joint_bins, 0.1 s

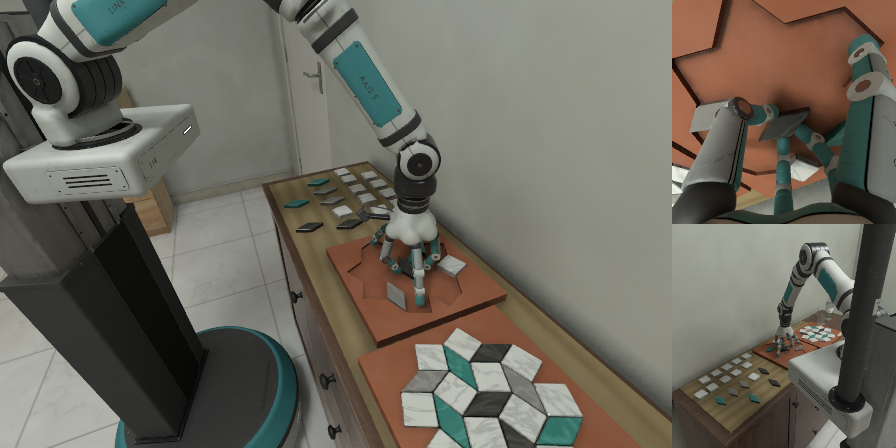R joints 9 57 88 0 34 -26, 635 -87 839, 0 0 -100, 95 30 0, 31, tips 0 -24 146, 99 -32 140, 13 18 146, -14 19 146, -99 -32 140. Torso joints 779. Base. Camera 486 -600 1315, 0 82 -57, 100 -4 -6

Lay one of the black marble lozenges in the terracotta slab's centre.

128 128 128 128 128 128 43 128 127 128 128 128 128 128 128 128 128 129 128 128 128 128 128 128 128 128
